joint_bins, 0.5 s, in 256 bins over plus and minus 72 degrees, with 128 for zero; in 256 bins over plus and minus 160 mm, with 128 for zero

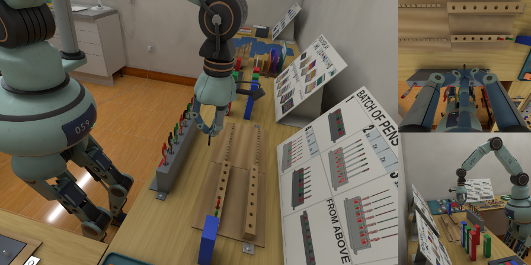R joints 5 28 100 1 45 115, 496 -46 950, 1 0 -100, -51 -86 0, 0, tips 0 -7 146, 6 3 146, -9 5 146. Torso joints 287. Base. Camera 548 -459 1270, -15 77 -62, 97 24 6

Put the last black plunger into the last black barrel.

114 108 150 126 126 143 0 128 128 128 128 129 129 128 128 128 128 128 128 128
